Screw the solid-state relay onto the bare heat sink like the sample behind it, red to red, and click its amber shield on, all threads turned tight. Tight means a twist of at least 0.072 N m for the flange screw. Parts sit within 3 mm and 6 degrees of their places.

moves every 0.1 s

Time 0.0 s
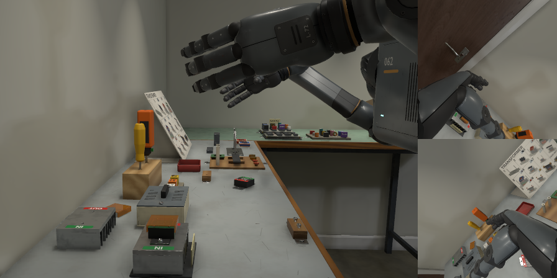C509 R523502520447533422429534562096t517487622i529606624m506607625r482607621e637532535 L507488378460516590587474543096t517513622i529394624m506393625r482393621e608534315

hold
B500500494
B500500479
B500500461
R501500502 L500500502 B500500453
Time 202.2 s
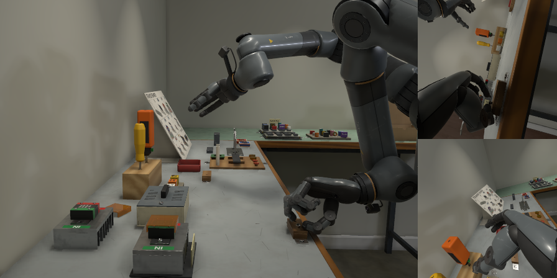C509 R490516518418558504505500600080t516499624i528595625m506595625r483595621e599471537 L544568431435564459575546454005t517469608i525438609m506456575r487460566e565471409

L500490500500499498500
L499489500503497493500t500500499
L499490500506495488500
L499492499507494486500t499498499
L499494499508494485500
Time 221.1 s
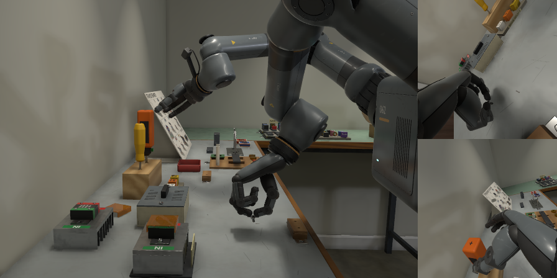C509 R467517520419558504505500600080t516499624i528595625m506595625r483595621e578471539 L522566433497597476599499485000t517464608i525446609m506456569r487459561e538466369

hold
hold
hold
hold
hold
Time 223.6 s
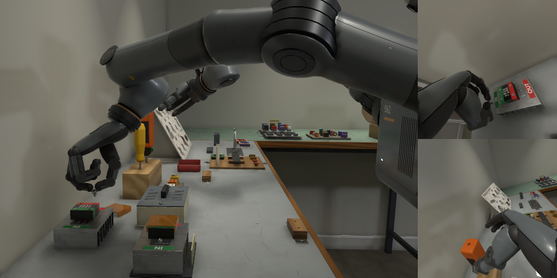C509 R469516520418558504505500600080t516499624i528595625m506595625r483595621e578471539 L443549418504599486593501537000t517464608i525446609m506456569r487459561e529484374

L481512495
L494515498
L500510500
hold
L501500500
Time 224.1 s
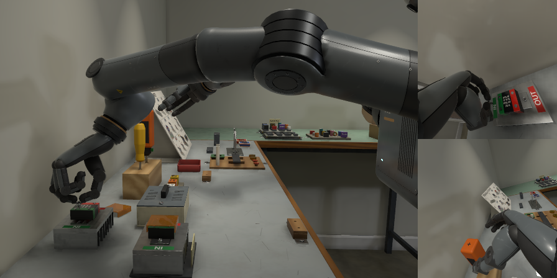C509 R469516520418558504505500600080t516499624i528595625m506595625r483595621e578471539 L438555417503599487592503539000t517464608i525446609m506456569r487459561e527489377

hold
hold
L500503500
L500507500
L500509501
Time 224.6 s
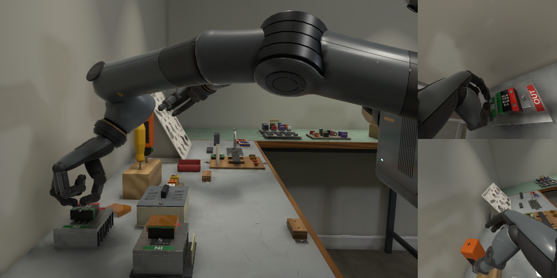C509 R469516520418558504505500600080t516499624i528595625m506595625r483595621e578471539 L438557417503599487592503539000t517464608i525446609m506456569r487459561e527490377

L499508501
L500507500
L500506500
L500505500
L501505501
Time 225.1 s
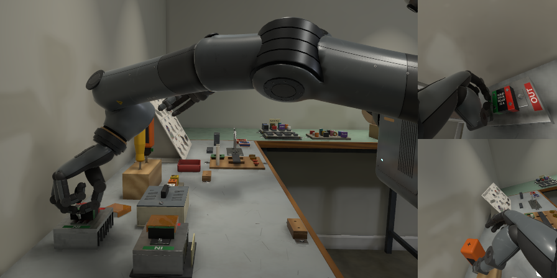C509 R469516520418558504505500600080t516499624i528595625m506595625r483595621e578471539 L438560417503599487592503539000t517464608i525446609m506456569r487459561e527492378

hold
hold
hold
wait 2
L500500500499500502500
L501501500498500505500
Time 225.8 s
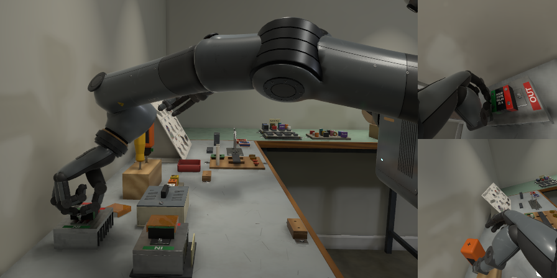C509 R469516520418558504505500600080t516499624i528595625m506595625r483595621e578471539 L438561417501599485592505539000t517464608i525446609m506456569r487459561e527492378

L501501500498500506500
L501500500498500505500
L500500500
hold
hold
hold
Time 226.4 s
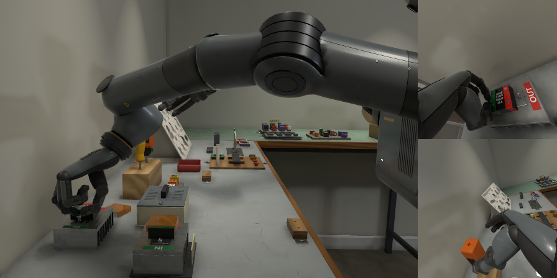C509 R469516520418558504505500600080t516499624i528595625m506595625r483595621e578471539 L438561417495598483591511539000t516464608i525446609m506456569r487459561e527490378

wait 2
L501501501
hold
L500502500
L500502500
hold
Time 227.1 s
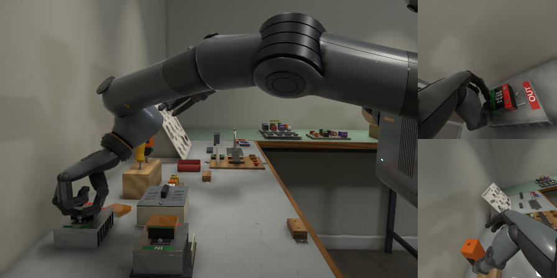C509 R469516520418558504505500600080t516499624i528595625m506595625r483595621e578471539 L438561417495598483591511539000t516464608i525446609m506456569r487459561e527490378

hold
hold
L500500500t502497499i500504498m500500499
hold
hold
hold
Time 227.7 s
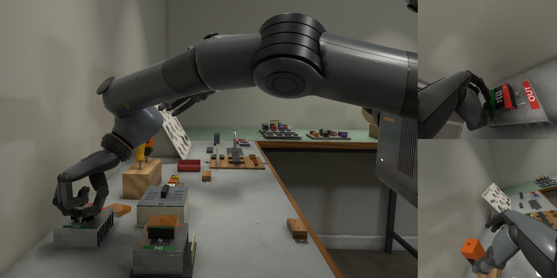C509 R469516520418558504505500600080t516499624i528595625m506595625r483595621e578471539 L438562417495598483591511539000t517465608i525446609m506456569r487459561e527490378

L500501500
L499501500
hold
hold
hold
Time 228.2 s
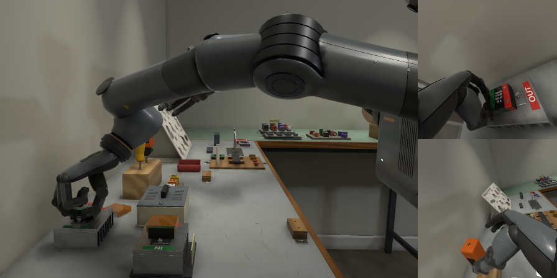C509 R469516520418558504505500600080t516499624i528595625m506595625r483595621e578471539 L438562417495598483591511539000t517465608i525446609m506456569r487459561e527491378

hold
hold
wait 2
L500501501
hold
hold
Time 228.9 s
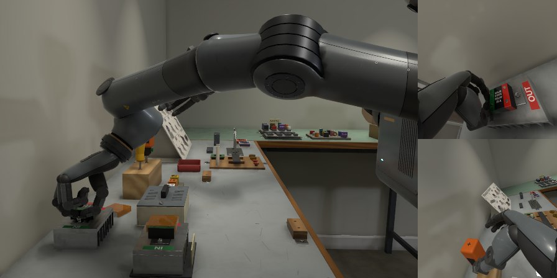C509 R469516520418558504505500600080t516499624i528595625m506595625r483595621e578471539 L438562417495598483591511539000t517465608i525446609m506456569r487459561e527491378

hold
hold
L500501500
hold
L500502500
hold
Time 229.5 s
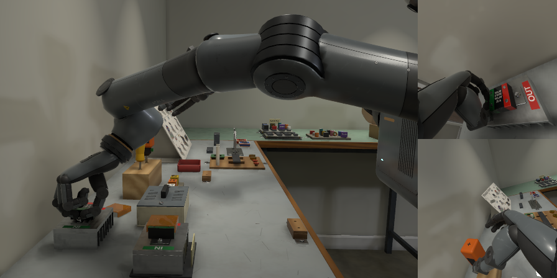C509 R469516520418558504505500600080t516499624i528595625m506595625r483595621e578471539 L438562417495598483591511539000t517464608i524447609m506456569r487459561e527491378

hold
hold
L500502501
L500503501
hold
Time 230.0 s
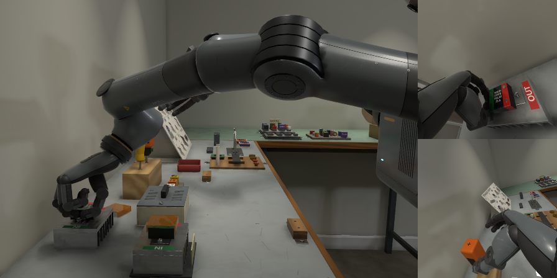C509 R469516520418558504505500600080t516499624i528595625m506595625r483595621e578471539 L438562417495598483591511539000t517464608i524447609m506456569r487459561e527491378

hold
hold
L500502500t501499499i500501499
Lt501500500i500501500
Lt500501500i500499500
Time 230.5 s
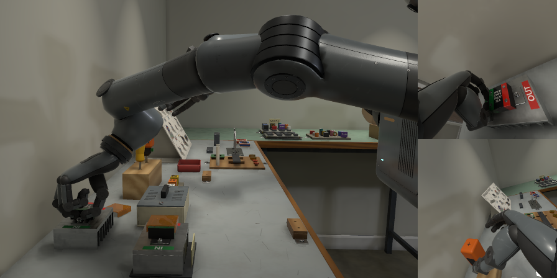C509 R469516520418558504505500600080t516499624i528595625m506595625r483595621e578471539 L438563417495598483591511539000t517465608i524448608m506456569r487459561e527491378

L500501500t500502500i500498500
Lt500503500i500497500
Lt500504500i500496500
Lt500505500i500496500
Lt501504500
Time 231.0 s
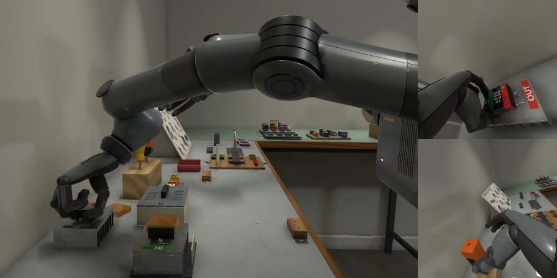C509 R469516520418558504505500600080t516499624i528595625m506595625r483595621e579471539 L438563417495598483591511539003t516469608i525443608m506456569r487459561e527491378

Lt501503500
Lt501502500
hold
hold
hold
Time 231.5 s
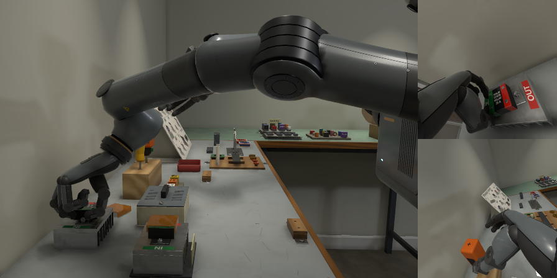C509 R469516520418558504505500600080t516499624i528595625m506595625r483595621e579471539 L438563417495598483591511539006t517472608i525442608m506456569r487459561e527491378

L500499499t501499500
hold
L500498499
L500495499t500499501
L500492499
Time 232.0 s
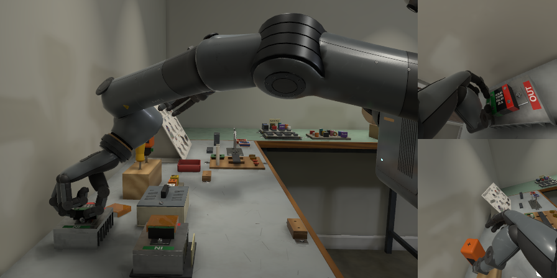C509 R469516520418558504505500600080t516499624i528595625m506595625r483595621e579471539 L438562417495598483591511539005t517471608i525442608m506456569r487459561e527490378

L500490499t499499500
L500488500t500498499i500498500m500500503r500501502
L500487500t500497499m500500504r500501504
L500487500i500498501m500500505
L500491499r500500503
